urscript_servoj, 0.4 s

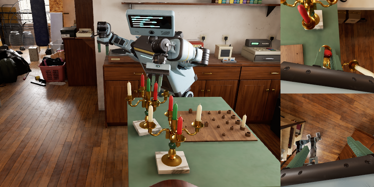R joints 158 84 -92 127 -63 115 -130, 320 -388 234, 0 0 -100, 0 -100 0, 110. L joints -24 122 70 67 86 -88 -136, 604 561 271, 34 25 -91, 62 -79 2, 17. Torso joints 366. Base. Camera 1362 1376 702, -58 -72 -38, -78 63 1
servoj([2.7619, 1.4576, -1.6022, 2.2227, -1.0949, 2.0118, -2.2680]) # right
rq_move(0) # right
servoj([-0.4237, 2.1270, 1.2143, 1.1725, 1.5034, -1.5395, -2.3768]) # left
rq_move(215) # left
set_torso([0.366])
set_base([0.000, 0.000, 0.0000])

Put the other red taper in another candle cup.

servoj([-0.4345, 2.1116, 1.2032, 1.2074, 1.4947, -1.5203, -2.3544]) # left
rq_move(227) # left
